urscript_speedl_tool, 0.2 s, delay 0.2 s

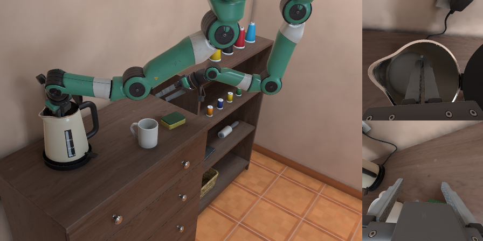R -33 782 1371, -81 59 8, 47 54 70, 80. L -396 726 1111, -21 83 52, 57 -33 75, 4. Base. Camera 902, 3 55 84, 100 -5 0

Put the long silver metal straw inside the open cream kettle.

speedl(in_tool([0.000, 0.000, 0.000, 0.00, 0.00, 0.00]), a=5) # right
rq_move(0) # right
speedl(in_tool([-0.001, 0.001, 0.001, 0.01, -0.01, 0.00]), a=5) # left
rq_move(190) # left
set_base([0.000, 0.000, 0.00])
